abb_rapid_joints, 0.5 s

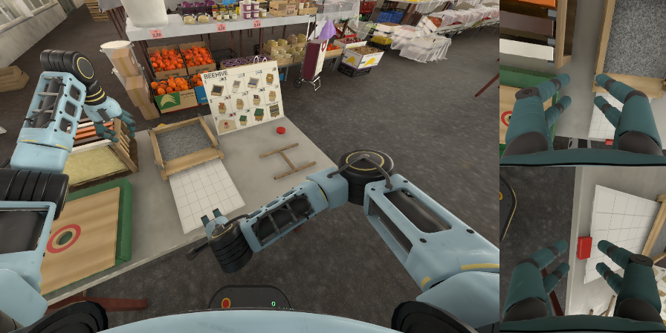R joints 76 6 -108 121 34 -79 91, 318 106 824, 45 31 -84, 70 47 54, 40, tips 19 -28 131, 19 28 131, -19 28 131, -19 -28 131. L joints 68 40 -29 59 43 -109 121, 594 448 979, 12 9 -99, 56 -83 0, 34, tips 19 25 131, 19 -25 131, -19 -25 131, -19 25 131. Torso joints 655. Base. Head 0 50. Camera 132 3 1351, 64 0 -77, 0 -100 0
T_ROB_R: MoveAbsJ [76.2,6.0,-108.2,120.8,34.3,-79.4,90.8], vmax, fine, tool0;
T_ROB_R: g_MoveTo 40.0;
T_ROB_R: Set_thumb [18.7,-28.1,131.0];
T_ROB_R: Set_index [18.6,28.1,130.9];
T_ROB_R: Set_middle [-18.6,27.9,130.6];
T_ROB_R: Set_ring [-18.6,-28.0,130.7];
T_ROB_L: MoveAbsJ [67.7,40.1,-29.4,59.0,42.7,-108.6,121.3], vmax, fine, tool0;
T_ROB_L: g_MoveTo 34.3;
T_ROB_L: Set_thumb [18.6,25.2,131.3];
T_ROB_L: Set_index [18.6,-25.2,131.4];
T_ROB_L: Set_middle [-18.6,-25.4,131.2];
T_ROB_L: Set_ring [-18.6,25.4,131.2];
Set_torso [655.2];
Set_base [0.0,0.0,0.0];
Set_head [0.0,50.0];

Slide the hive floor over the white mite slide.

T_ROB_R: MoveAbsJ [76.3,6.0,-108.1,120.9,34.4,-79.6,90.8], vmax, fine, tool0;
T_ROB_R: Set_thumb [18.7,-28.0,131.0];
T_ROB_R: Set_index [18.6,28.8,130.3];
T_ROB_R: Set_middle [-18.6,28.7,130.4];
T_ROB_R: Set_ring [-18.6,-28.7,130.6];
T_ROB_L: MoveAbsJ [67.5,40.3,-29.2,59.5,42.9,-108.7,121.4], vmax, fine, tool0;
T_ROB_L: g_MoveTo 34.2;
T_ROB_L: Set_thumb [18.6,25.6,131.3];
T_ROB_L: Set_index [18.6,-25.0,131.4];
T_ROB_L: Set_middle [-18.6,-26.0,131.5];
T_ROB_L: Set_ring [-18.6,26.0,131.5];
Set_base [19.5,25.2,-4.6];
